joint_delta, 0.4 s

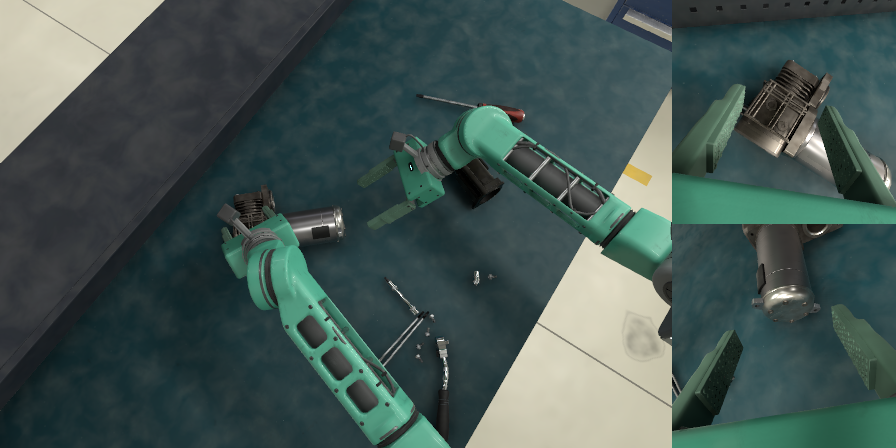R joints 8 -23 87 21 74 -78 138, 576 -139 93, 45 67 -59, 73 -66 -19, 86. L joints -13 15 41 42 25 -64 6, 718 37 128, 66 -27 -70, -38 -92 0, 70. Torso joints 310. Base. Camera 354 202 1033, 24 -27 -93, -79 -61 -3

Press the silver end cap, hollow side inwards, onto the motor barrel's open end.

done
